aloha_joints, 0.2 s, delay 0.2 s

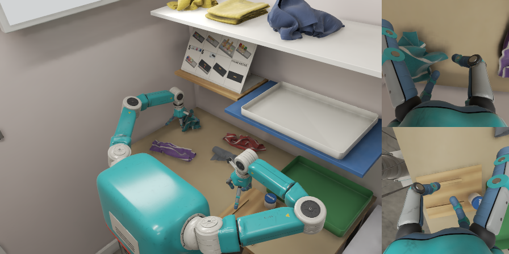R joints 88 62 -61 129 -82 79 -37, 368 -127 140, 9 26 -96, 58 -80 -16, 30, tips 0 -22 123, 96 0 108, 0 22 124, -96 0 109. L joints 92 70 -97 61 -71 73 -125, 586 489 66, 8 1 -100, -67 -74 -7, 38, tips 0 25 123, 97 0 108, 0 -26 123, -95 0 110. Torso joints 303. Base. Camera -340 -722 1153, 51 62 -59, 73 -68 -8
[1.614, 1.214, -1.697, 1.068, -1.242, 1.283, -2.177, 0.30, 0.000, 0.025, 0.123, 0.097, 0.000, 0.108, 0.000, -0.026, 0.123, -0.095, 0.000, 0.110, 1.537, 1.083, -1.066, 2.259, -1.432, 1.380, -0.649, 0.24, 0.000, -0.022, 0.123, 0.096, 0.000, 0.108, 0.000, 0.022, 0.124, -0.096, 0.000, 0.109, 0.303, 0.000, 0.000, 0.000]

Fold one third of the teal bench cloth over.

[1.621, 1.185, -1.746, 1.018, -1.191, 1.268, -1.922, 0.30, 0.000, 0.025, 0.123, 0.096, 0.000, 0.108, 0.000, -0.026, 0.123, -0.097, 0.000, 0.108, 1.533, 1.082, -1.069, 2.259, -1.437, 1.378, -0.650, 0.24, 0.000, -0.022, 0.123, 0.096, 0.000, 0.108, 0.000, 0.022, 0.124, -0.096, 0.000, 0.109, 0.304, 0.000, 0.000, 0.000]
